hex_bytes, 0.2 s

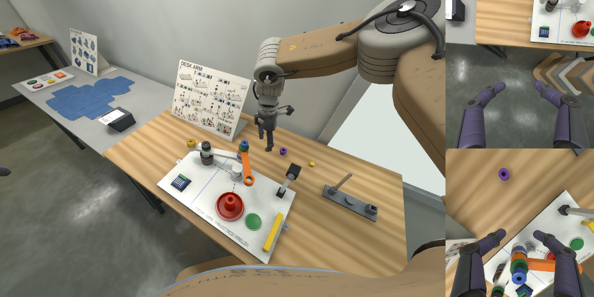R 157 447 423, 12 99 2, 17 0 -99, 48, tips 0 -32 146, 0 32 147. L -422 241 174, 14 95 27, 89 0 -45, 50, tips 0 34 146, 0 -33 147. Base. Head -13 49. Camera 1429, 0 75 66, 100 0 0

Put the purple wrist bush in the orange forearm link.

8FC7A98B28798644CA9EC8008008008008008008008008008008008009AC800800800800800800800800800800800
